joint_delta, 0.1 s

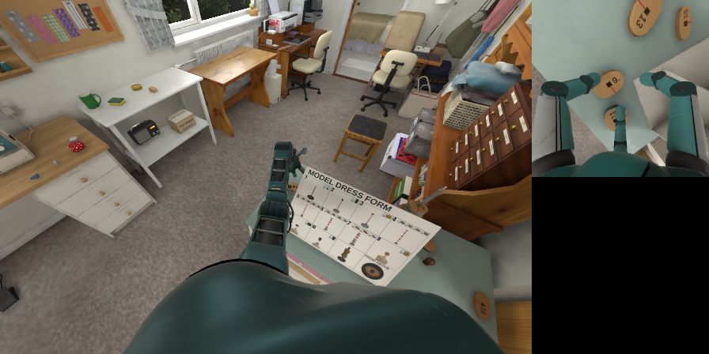R joints 34 43 59 -10 -70 159, 505 -374 845, -31 -26 -92, -91 36 21, 66, tips 0 -42 152, 36 21 152, -36 21 152. Torso joints 644. Base. Head -24 52. Camera 98 -31 1532, 56 -25 -79, -41 -91 0

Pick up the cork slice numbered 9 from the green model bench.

R502497490500513501501t500500500i500500500m500500500 B500500500
